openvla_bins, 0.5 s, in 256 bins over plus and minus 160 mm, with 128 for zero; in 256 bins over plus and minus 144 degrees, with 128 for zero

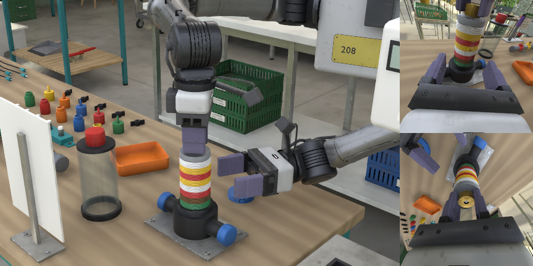R -8 15 930, 0 91 42, -11 41 -90, 29. L 60 81 987, -95 14 -30, -33 -39 86, 74. Base. Camera 582, 0 -91 -41

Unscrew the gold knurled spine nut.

128 128 128 128 81 106 0 128 128 128 128 128 128 201 128 128 128
